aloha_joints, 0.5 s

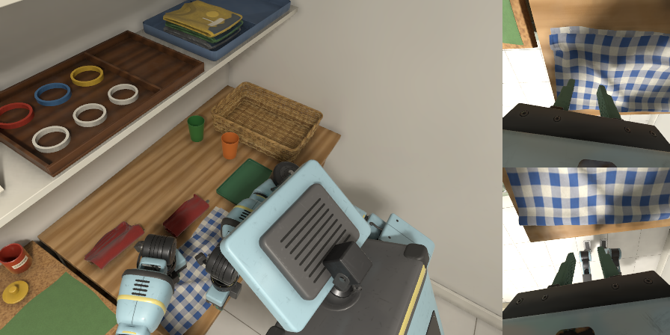R joints 136 1 -90 99 102 -88 90, 392 83 893, -1 0 -100, 14 -99 0, 42. L joints 131 31 -90 93 96 -93 49, 551 142 881, 0 0 -100, -23 -97 0, 42. Torso joints 300. Base. Camera 172 386 1867, 34 -58 -74, -82 -56 7
[2.283, 0.542, -1.576, 1.621, 1.673, -1.624, 0.851, 0.38, 2.374, 0.010, -1.571, 1.724, 1.788, -1.541, 1.565, 0.38, 0.300, 0.000, 0.000, 0.000]

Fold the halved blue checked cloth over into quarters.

[2.268, 0.538, -1.579, 1.673, 1.667, -1.612, 1.132, 0.38, 2.352, -0.162, -1.591, 1.598, 1.767, -1.517, 1.740, 0.38, 0.300, 0.000, 0.000, 0.000]
